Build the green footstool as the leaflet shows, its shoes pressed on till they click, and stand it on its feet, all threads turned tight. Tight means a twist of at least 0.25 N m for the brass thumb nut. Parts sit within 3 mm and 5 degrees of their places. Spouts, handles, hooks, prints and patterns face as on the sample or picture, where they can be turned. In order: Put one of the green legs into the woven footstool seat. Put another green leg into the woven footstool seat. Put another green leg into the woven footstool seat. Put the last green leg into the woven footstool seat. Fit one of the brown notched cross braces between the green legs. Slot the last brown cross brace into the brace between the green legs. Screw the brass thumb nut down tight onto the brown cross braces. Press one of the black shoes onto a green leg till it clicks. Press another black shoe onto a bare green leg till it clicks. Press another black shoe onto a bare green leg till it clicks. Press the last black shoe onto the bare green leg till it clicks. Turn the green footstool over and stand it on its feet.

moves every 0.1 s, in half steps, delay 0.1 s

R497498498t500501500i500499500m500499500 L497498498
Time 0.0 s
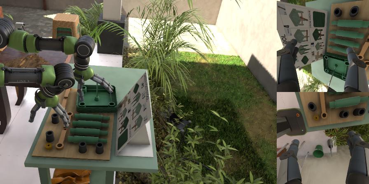C534 R425686454500600500600500497126t500425646i512574647m488574647e366606419 L466676496548588499412548502126t500575645i512426647m488426647e368613498

R502496497499496494500t500509500i500491500m500491500
R512494493499490487500t500512500i500488500m500488500
R529488485497480472500t500511499i500489499m500489499
R546478478494468458500t500510499i500490499m500490499
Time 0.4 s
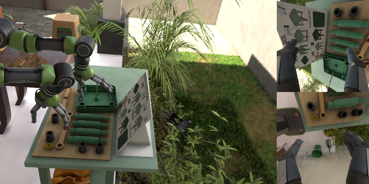C534 R426686454503600499600497500111t500435646i512563647m488563647e366606419 L466676496548588499412548502126t500575645i512426647m488426647e368613498

R560462468491456444500t500511500i500489500m500489500
R565446459487448436500t500512500i500488500m500488500 Lt500499500i500501500m500501500
R565426449485442432500t500512500i500488500m500488500 L493496488499494502500t500491500i500509500m500509500
R561408440480438432500t500512500i500488500m500488500 L484498473496486502500t500488500i500512500m500512500
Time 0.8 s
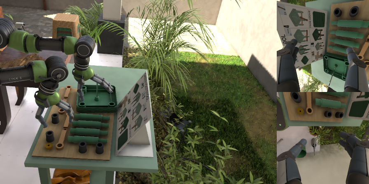C534 R435682450527596499595474519088t500447646i512551647m488551647e358614417 L466676496548588499412548502126t500575645i512426647m488426647e368613498

R552388432475436436500t500512500i500488500m500488500 L469498441491470506500t500489500i500511500m500511500
R543374423470436440500t500508500i500493500m500493500 L454498407485452512500t500489500i500511500m500511500
R537362419467438445500t500509499i500493499m500493499 L437498377480436516500t500489500i500511500m500511500
R529356416465440448500t500503500i500496500m500496500 L426494358478428519500t500489500i500511500m500511500
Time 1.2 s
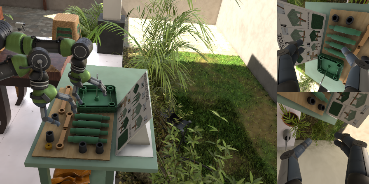C534 R445663439561579505565447555059t500462645i512538647m488538647e347624411 L462676487544590502412544485099t500559646i512443647m488443647e366615496

R525350416463444451500t500509499i500493500m500493500 L417494350476424522500t500489500i500511500m500511500
R520348415459446454500t500520495i500484497m500484497 L414492347476424525500t500489500i500511500m500511500
R519348417455448456500t500506500i500495500m500495500 L411488348475424527500t500489500i500511500m500511500
R518346418454450458500t500493502i500504501m500504501 L409486351474424528500t500489500i500512500m500512500
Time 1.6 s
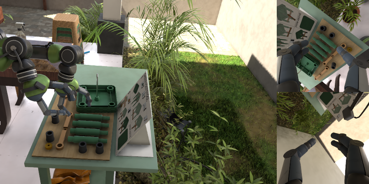C534 R450640427576563512530449580032t500477643i512526645m488526645e339629405 L450676464532594506421531447072t500545646i512456647m488456647e361618489

R517346420451452458500 L408482353473424530500t500489500i500512500m500512500
R514346421448456459500 L407482355472424532500t500496499i500503499m500503499
R513344422447458458500 L408480356471426533500t500485497i500511498m500511498
R512344424445460456500 L412482361471428533500t500497500i500502500m500502500
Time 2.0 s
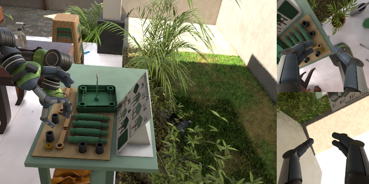C534 R453617414585550519497469595049t500466646i512532647m488532647e336631401 L436673441515599503446511416050t500534645i512467646m488467646e356621483

R512342424440462456500 L423484380473438530500t500487497i500511498m500511498
R511342426439464455500 L440488405479450525500t500500501i500500501m500500501
R509344429438468452500 L459492439485466516500t500503501
R507350431439472450500 L478494468
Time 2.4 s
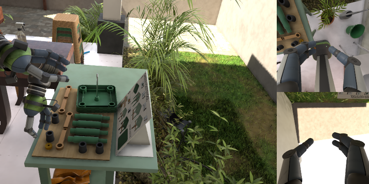C534 R456592403590536524474502596049t500466646i512533647m488533647e337631396 L424671423501600493476493403035t500525644i512473646m488473646e350624480

R504372440446476455500 L489496488495492504500
R502398453457482464500
R498432470470488476500
R498462484
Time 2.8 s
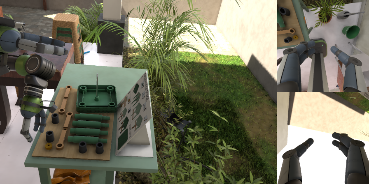C534 R457573394593523527466535587050t500466646i512533647m488533647e340630392 L422671420498599490481490402041t500530645i512471647m488471647e348625479

hold
hold
hold
hold
hold
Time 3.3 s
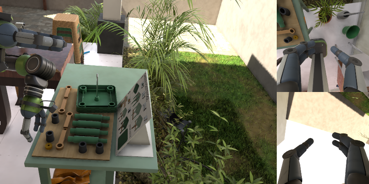C534 R457570392594521528466540585050t500466646i512533647m488533647e341629390 L423671420498599490481490402041t500530645i512471647m488471647e348625479

hold
hold
R495498504 L496498502
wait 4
B500501500
B503506502
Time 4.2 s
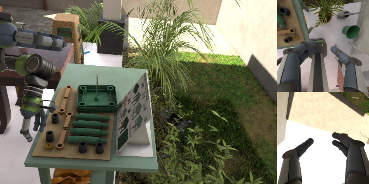C534 R457570393594521528466540585050t500466646i512533647m488533647e341629391 L422671420498599490481490402041t500530645i512471647m488471647e348625480

B509514506
B516525510
B521535514
B526544518
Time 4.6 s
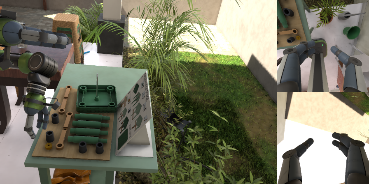C534 R460569398593520530465540585050t500466646i512533647m488533647e345629396 L425670426499600490483490402041t500530645i512471647m488471647e351625485

B530550521
B533555523
B534559524
R492496494 B535561525
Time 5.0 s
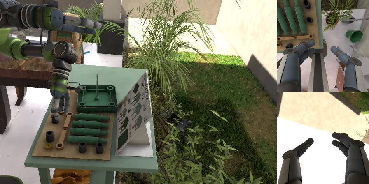C534 R474570426592521534460540582050t500466646i512533647m488533647e360629420 L437671451499599490487490401041t500530645i512471647m488471647e361625509

B535560525
B535558524
B533555522
B529550520
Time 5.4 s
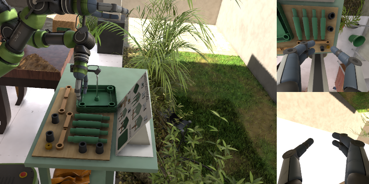C534 R490570467589521541454540579050t500466646i512533647m488533647e376629449 L452671490500599490495490401041t500530645i512471647m488471647e371625538

B525542518
B520534515
B515525510
B509514505
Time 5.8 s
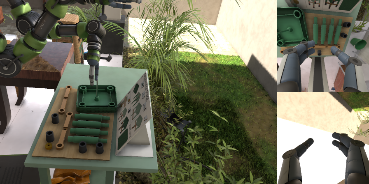C534 R500569498587521545450541576050t500466646i512533647m488533647e387629472 L461670518500599489500489401041t500530645i512471647m488471647e377625560

hold
R489496491501500498500
hold
hold
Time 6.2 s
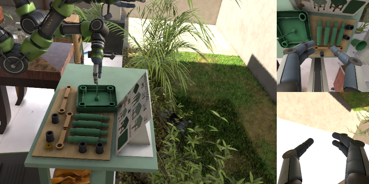C534 R503570502586521546449540576050t500466646i512533647m488533647e388630476 L463671522500599490501490401041t500530645i512471647m488471647e378625565

hold
hold
hold
hold
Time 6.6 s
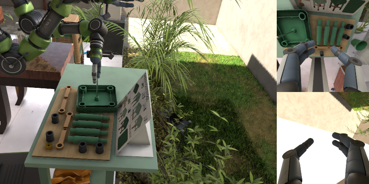C534 R502569502586520546450540576050t500466646i512533647m488533647e388630476 L462671522500599489501489401041t500530645i512471647m488471647e378625565

hold
hold
hold
hold
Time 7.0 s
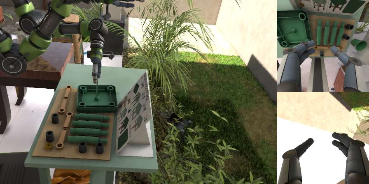C534 R502569502586520546450540576050t500466646i512533647m488533647e388630476 L463670522500599490501490401041t500530645i512471647m488471647e378625565

hold
hold
R496504495 L498504496
R496512495e504512501 L498512496e507510500
